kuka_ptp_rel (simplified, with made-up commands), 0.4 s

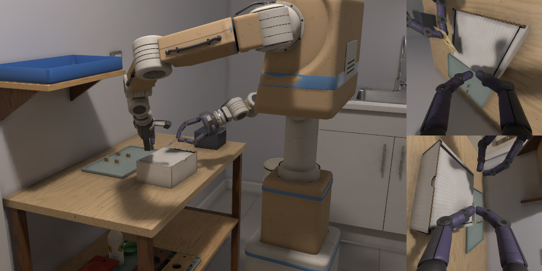R joints 37 33 -89 96 21 -27 68, 459 -61 138, 72 55 -42, 51 -1 86, 0, tips 0 -5 145, 0 7 146. L joints 77 20 -111 69 -24 11 72, 506 59 139, 22 -61 -77, -26 72 -64, 4, tips 0 11 146, 0 -10 146. Torso joints 650. Base. Camera -294 1259 574, 43 -86 -27, -89 -45 0

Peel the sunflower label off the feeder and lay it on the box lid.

R: PTP_REL {A1 0.11, A2 -8.38, A3 0.94, A4 -4.69, A5 -0.87, A6 -3.97, A7 -0.56}
L: PTP_REL {A1 0.04, A2 0.04, A3 0.01, A4 0.13, A5 -0.02, A6 -0.07, A7 0.03}
L: GRIP(4.6)
